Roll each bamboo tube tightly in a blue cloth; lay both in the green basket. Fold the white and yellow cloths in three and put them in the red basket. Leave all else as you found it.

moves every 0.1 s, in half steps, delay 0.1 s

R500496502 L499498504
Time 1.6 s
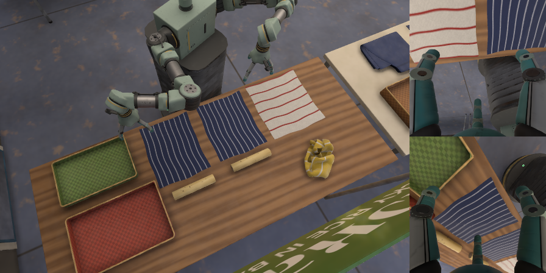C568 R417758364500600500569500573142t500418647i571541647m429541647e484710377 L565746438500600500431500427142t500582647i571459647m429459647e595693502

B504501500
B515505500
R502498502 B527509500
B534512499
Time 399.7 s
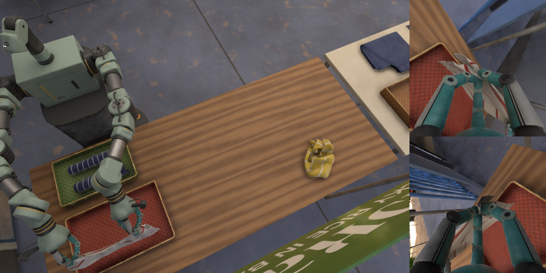C568 R382734224531567432472575561004t500496647i510509647m490506645e312701313 L436734248530566432527425439001t500509646i500494642m491495646e419706359

R495528505 L499526506
R497516506 L499518506
R497506506 L499508506
L499502506500500502500
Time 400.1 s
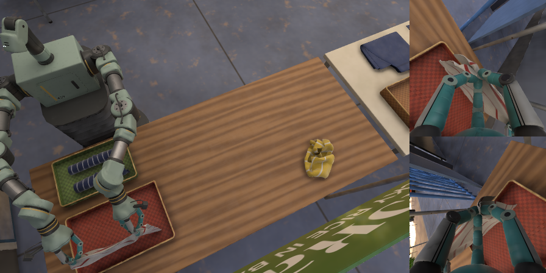C568 R382740224531567432472574561004t500496647i510509647m490506645e311704312 L436740248531567432527426439001t500509646i500494642m491495646e421708359

hold
hold
hold
hold
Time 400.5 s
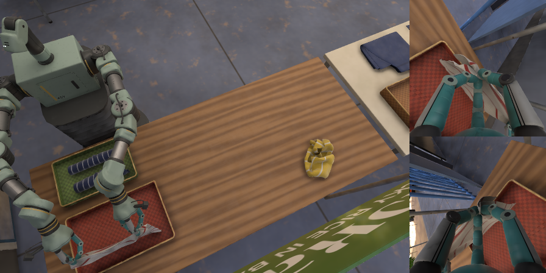C568 R382740224531567432472574561004t500496647i510509647m490506645e311704312 L436740248530567432527426439001t500509646i500494642m491495646e421709359

L497496506
R495496505 L497496507
hold
R493496507 L497496507
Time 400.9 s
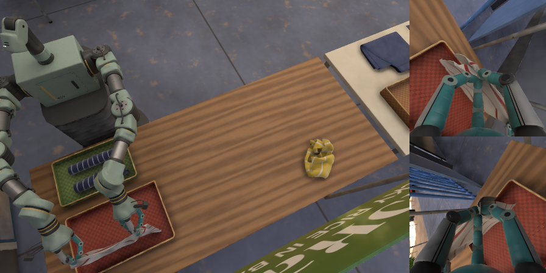C568 R382740224531567432472574561004t500496647i510509647m490506645e311704312 L436740248530567432528426439001t500509646i500494642m491495646e421709359

hold
hold
hold
R497498504
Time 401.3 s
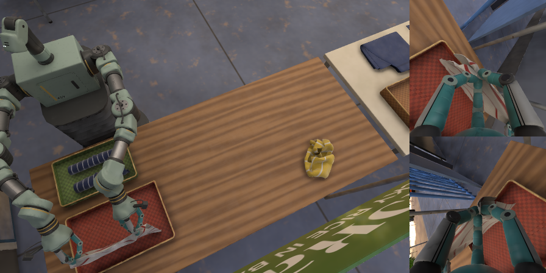C568 R381740224531567432472574561004t500496647i510509647m490506645e310703311 L436740248530567432527426439001t500509646i500494642m491495646e421709359

R497500506502502500500 L499500508
R496504509 L498504512502500500500
R495508515506500501500 L495508517504500501500
R492512521507500503500 L494512521508500501500
R489516524509500504500 L491516525509500504500
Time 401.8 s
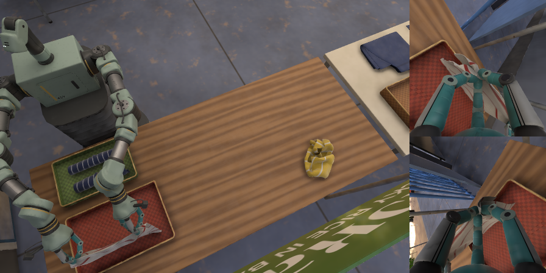C568 R381741224530568433472574562004t500496647i510509647m490506645e310704311 L435741249530568433528426438001t500509646i500494642m491495646e422709360

R489520528509502504500 L489518528509498504500
R487522528509502504500 L489522528509498504500
R487522528509500504500 L488522530509500504500
R487522528511500504500 L490522529511500504500
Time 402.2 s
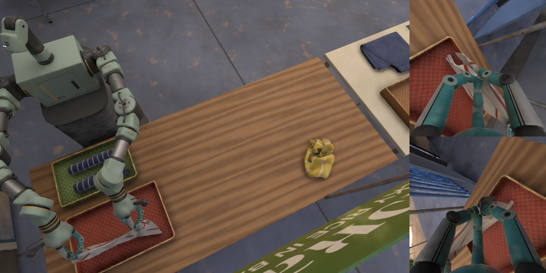C568 R380744228528572436471570566004t500496647i510509647m490506645e308703311 L434744252529571436529430435001t500509646i500494642m491495646e424709361

R487522528511500504500 L489524528511500504500
R487524528511500504500 L489524528511500504500
R487524528509500504500 L489524528509500504500
R487524528509500506500 L489524528509500506500
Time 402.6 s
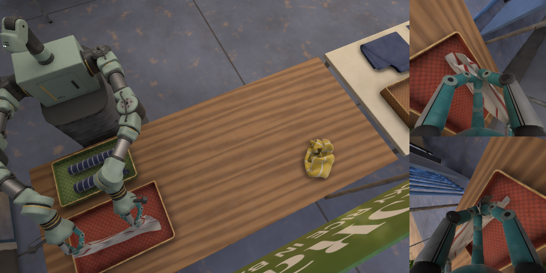C568 R378748232527576441470565569004t500496647i510509647m490506645e305703310 L432748256527575440531434431001t500509646i500494642m491495646e426709362

R489524528509500506500 L489524526509500506500
R489524526509500506500e502504500 L489524526509500506500
R487524526509500504500 L489524526509500504500
R487522526509500504500 L489522526509500504500
